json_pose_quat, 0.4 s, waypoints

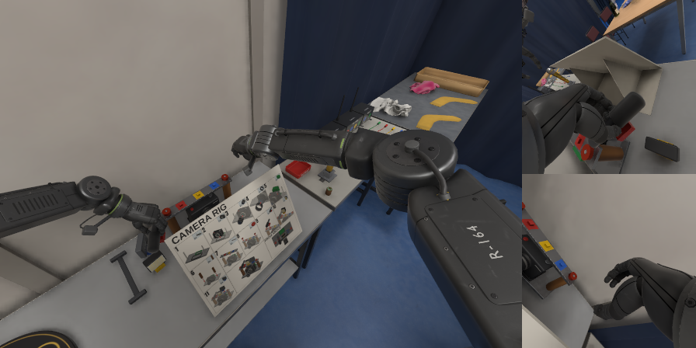R 661 124 1104, 36 0 -93, 55 81 21, 40, tips 13 13 105, 20 66 105, 5 66 106, -8 34 56, -18 33 50. L 431 364 986, -1 -1 -100, -24 97 0, 19, tips 12 -22 104, 19 -57 105, 6 -50 105, -8 -36 47, -18 -35 42. Base. Camera 136 12 1553, 71 8 -70, 11 -99 0
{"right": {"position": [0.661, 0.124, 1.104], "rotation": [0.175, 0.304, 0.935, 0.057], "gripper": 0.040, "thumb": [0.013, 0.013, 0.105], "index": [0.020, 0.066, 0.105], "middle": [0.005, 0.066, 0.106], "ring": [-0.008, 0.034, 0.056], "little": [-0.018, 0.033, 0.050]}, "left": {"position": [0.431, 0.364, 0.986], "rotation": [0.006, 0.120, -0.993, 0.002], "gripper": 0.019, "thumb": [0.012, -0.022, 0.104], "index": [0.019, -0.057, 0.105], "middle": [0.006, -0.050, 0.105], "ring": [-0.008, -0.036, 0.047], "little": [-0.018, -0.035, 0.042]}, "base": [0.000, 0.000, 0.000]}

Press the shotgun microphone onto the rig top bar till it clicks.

{"right": {"index": [0.021, 0.066, 0.105], "ring": [-0.008, 0.033, 0.056], "little": [-0.017, 0.033, 0.050]}, "left": {"position": [0.533, 0.352, 1.019], "rotation": [0.003, 0.289, -0.957, 0.003], "gripper": 0.004, "thumb": [0.015, -0.044, 0.097], "index": [0.018, -0.044, 0.102], "middle": [0.005, -0.041, 0.101], "ring": [-0.009, -0.035, 0.047], "little": [-0.018, -0.034, 0.043]}}
